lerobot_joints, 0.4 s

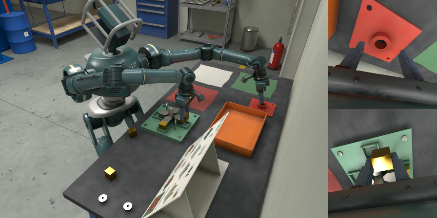R joints 116 -15 -108 65 -57 80 50, 419 150 111, 0 -1 -100, 41 -91 1, 36. L joints 99 69 -98 56 -95 80 28, 507 635 68, 19 18 -97, -65 76 1, 70. Torso joints 311. Base. Camera 1116 -477 819, -66 48 -58, 59 81 -1
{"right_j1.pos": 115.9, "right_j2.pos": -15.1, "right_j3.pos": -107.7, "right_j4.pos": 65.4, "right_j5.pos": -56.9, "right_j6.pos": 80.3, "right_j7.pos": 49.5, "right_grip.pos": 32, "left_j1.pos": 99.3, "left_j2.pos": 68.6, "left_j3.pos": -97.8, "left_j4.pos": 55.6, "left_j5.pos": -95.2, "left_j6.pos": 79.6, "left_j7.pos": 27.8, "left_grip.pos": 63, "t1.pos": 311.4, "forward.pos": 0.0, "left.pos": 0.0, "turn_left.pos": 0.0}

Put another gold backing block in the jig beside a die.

{"right_j1.pos": 112.8, "right_j2.pos": -20.0, "right_j3.pos": -109.2, "right_j4.pos": 63.2, "right_j5.pos": -58.4, "right_j6.pos": 77.4, "right_j7.pos": 51.9, "right_grip.pos": 1, "left_j1.pos": 99.3, "left_j2.pos": 68.7, "left_j3.pos": -97.8, "left_j4.pos": 55.7, "left_j5.pos": -95.2, "left_j6.pos": 79.6, "left_j7.pos": 27.8, "left_grip.pos": 63, "t1.pos": 311.5, "forward.pos": 0.0, "left.pos": 0.0, "turn_left.pos": 0.0}
